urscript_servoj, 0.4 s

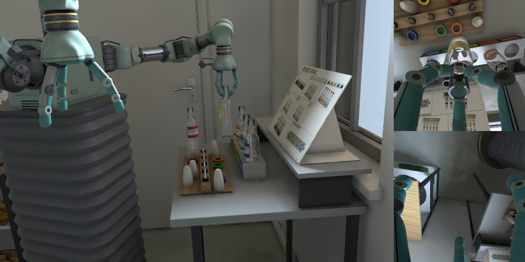R joints -14 134 15 116 -76 83 97, 378 -358 400, 0 0 -100, 0 100 0, 142, tips 0 -82 147, 71 41 147, -71 41 147. L joints 87 64 -73 99 -136 131 117, 469 402 304, 0 -1 -100, -64 77 -1, 21, tips 0 18 146, 17 -9 146, -16 -9 147. Torso joints 447. Base. Camera 828 -875 516, -35 90 -27, 94 34 -7
servoj([-0.2472, 2.3326, 0.2657, 2.0267, -1.3228, 1.4447, 1.6933]) # right
rq_move(0) # right
set_thumb([0.000, -0.082, 0.147]) # right
set_index([0.071, 0.041, 0.147]) # right
set_middle([-0.071, 0.041, 0.147]) # right
servoj([1.5268, 1.1145, -1.2815, 1.7199, -2.3786, 2.2866, 2.0368]) # left
rq_move(217) # left
set_thumb([0.000, 0.018, 0.146]) # left
set_index([0.017, -0.009, 0.146]) # left
set_middle([-0.016, -0.009, 0.147]) # left
set_torso([0.447])
set_base([0.000, 0.000, 0.0000])

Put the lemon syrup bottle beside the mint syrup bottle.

servoj([-0.2448, 2.3317, 0.2643, 2.0284, -1.3234, 1.4452, 1.6933]) # right
servoj([1.4954, 1.0346, -1.2999, 1.3556, -2.4318, 2.2012, 2.0088]) # left
rq_move(244) # left
set_thumb([0.000, 0.005, 0.140]) # left
set_index([0.001, -0.001, 0.138]) # left
set_middle([0.000, 0.003, 0.138]) # left
set_base([0.000, 0.000, -0.0001])
